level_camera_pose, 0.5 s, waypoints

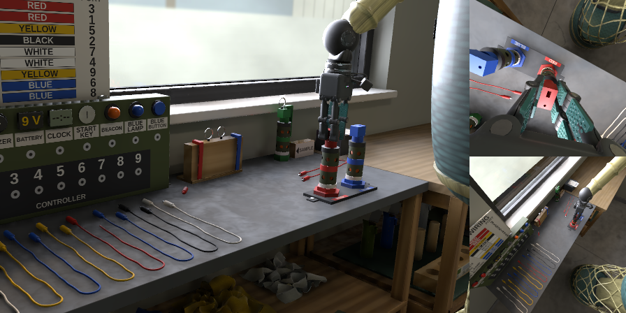R 256 253 1296, 0 100 0, -60 -1 -80, 23. Base. Camera 423, 1 24 97, 100 -5 0
R564563574500600500440499420023 B500500500

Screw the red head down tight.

R564563574500600500400500495000
